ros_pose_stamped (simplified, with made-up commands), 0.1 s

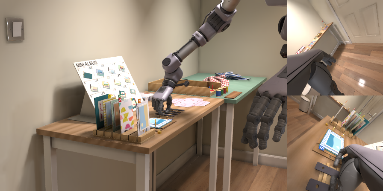R 207 -573 12, 0 0 -100, 92 39 0, 13, tips 16 27 108, 23 66 110, 5 44 74, -11 40 66, -27 38 59. L 593 425 239, 0 0 -100, -100 0 0, 96, tips 15 12 123, 26 -105 124, 5 -106 125, -16 -106 122, -40 -102 103. Base. Camera 1124 891 439, -47 -86 -19, -88 48 1
right_pose: {position: {x: 0.2074, y: -0.5730, z: 0.0116}, orientation: {x: 0.550, y: 0.835, z: 0.002, w: 0.000}}
right_gripper: {position: 0.0133}
right_thumb: {thumb_x: 0.0158, thumb_y: 0.0267, thumb_z: 0.1084}
right_index: {index_x: 0.0227, index_y: 0.0665, index_z: 0.1097}
right_middle: {middle_x: 0.0050, middle_y: 0.0435, middle_z: 0.0741}
right_ring: {ring_x: -0.0113, ring_y: 0.0400, ring_z: 0.0662}
right_little: {little_x: -0.0270, little_y: 0.0375, little_z: 0.0593}
left_pose: {position: {x: 0.5927, y: 0.4250, z: 0.2392}, orientation: {x: -0.707, y: 0.707, z: 0.000, w: 0.000}}
left_gripper: {position: 0.0960}
left_thumb: {thumb_x: 0.0150, thumb_y: 0.0120, thumb_z: 0.1231}
left_index: {index_x: 0.0259, index_y: -0.1054, index_z: 0.1244}
left_middle: {middle_x: 0.0050, middle_y: -0.1062, middle_z: 0.1253}
left_ring: {ring_x: -0.0161, ring_y: -0.1063, ring_z: 0.1217}
left_little: {little_x: -0.0397, little_y: -0.1020, little_z: 0.1032}
base: {forward: 0.0000, left: 0.0000, turn_left: 0.000}

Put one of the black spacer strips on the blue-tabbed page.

right_pose: {position: {x: 0.2070, y: -0.5734, z: 0.0085}, orientation: {x: 0.550, y: 0.835, z: 0.000, w: 0.000}}
right_gripper: {position: 0.0100}
right_thumb: {thumb_x: 0.0158, thumb_y: 0.0302, thumb_z: 0.1084}
right_index: {index_x: 0.0227, index_y: 0.0630, index_z: 0.1097}
right_middle: {middle_x: 0.0050, middle_y: 0.0435, middle_z: 0.0733}
right_ring: {ring_x: -0.0113, ring_y: 0.0400, ring_z: 0.0663}
right_little: {little_x: -0.0269, little_y: 0.0380, little_z: 0.0592}
left_pose: {position: {x: 0.5927, y: 0.4249, z: 0.2391}, orientation: {x: -0.707, y: 0.707, z: 0.000, w: 0.000}}
base: {forward: 0.0000, left: -0.0003, turn_left: 0.000}
